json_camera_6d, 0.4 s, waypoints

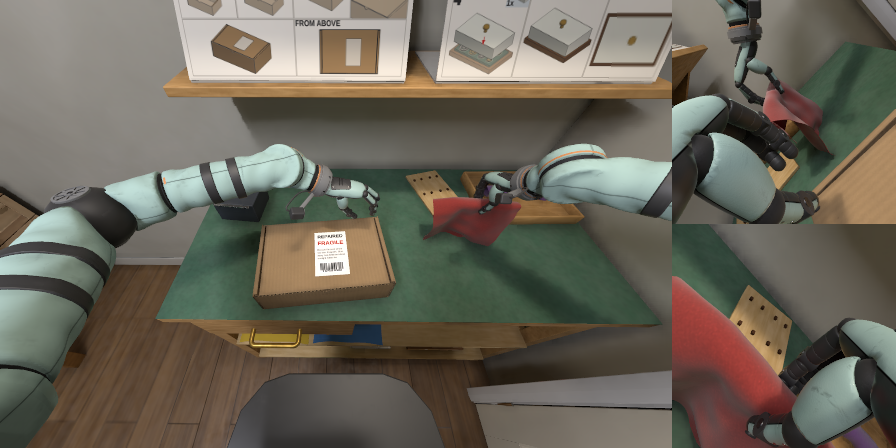R 350 -51 546, -1 59 81, -3 -81 59, 21, tips 14 18 105, 13 52 106, 3 51 105. L 62 -26 519, 39 56 73, -92 27 29, 29, tips 12 -19 104, 18 -60 105, 3 -60 105. Base. Head 0 43. Camera 536, 0 -62 -79
{"right": {"position": [0.350, -0.051, 0.546], "rotation": [-1.000, 0.021, -0.022, -0.029, -0.810, 0.586], "gripper": 0.021, "thumb": [0.014, 0.018, 0.105], "index": [0.013, 0.052, 0.106], "middle": [0.003, 0.051, 0.105]}, "left": {"position": [0.062, -0.026, 0.519], "rotation": [0.036, 0.788, -0.615, -0.920, 0.267, 0.288], "gripper": 0.029, "thumb": [0.012, -0.019, 0.104], "index": [0.018, -0.060, 0.105], "middle": [0.003, -0.060, 0.105]}, "base": [0.000, 0.000, 0.000], "head": [0.001, 0.751]}

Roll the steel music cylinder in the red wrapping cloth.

{"right": {"position": [0.351, -0.025, 0.549], "rotation": [-0.999, 0.042, -0.031, -0.053, -0.807, 0.588], "gripper": 0.006, "thumb": [0.015, 0.047, 0.095], "index": [0.016, 0.032, 0.098], "middle": [0.004, 0.042, 0.101]}, "left": {"position": [0.062, -0.026, 0.519], "rotation": [0.036, 0.788, -0.614, -0.919, 0.268, 0.290], "gripper": 0.029, "thumb": [0.013, -0.019, 0.104], "index": [0.018, -0.059, 0.105], "middle": [0.003, -0.060, 0.105]}, "base": [0.000, 0.000, 0.000], "head": [-0.001, 0.750]}
